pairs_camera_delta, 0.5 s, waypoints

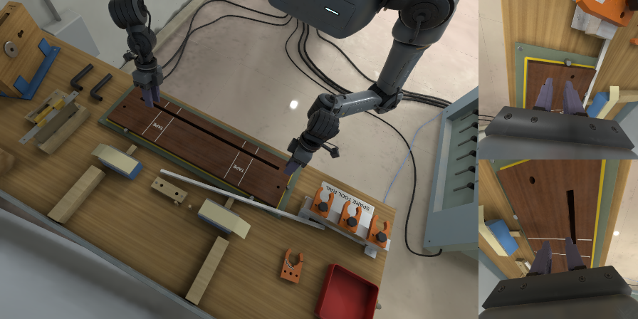R -314 -212 871, -11 69 72, 38 -64 67, 29. L 172 31 824, -29 61 74, -36 65 -67, 24. Base. Camera 812, 11 -41 -90

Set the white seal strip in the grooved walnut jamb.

R: position x=+104 y=+147 z=-64 rotation rx=+4.9 ry=+12.3 rz=-12.2 grip=-5 | L: position x=-11 y=+71 z=-42 rotation rx=+11.3 ry=-1.2 rz=-1.0 | base forward=+0 left=+0 turn_left=+0.0
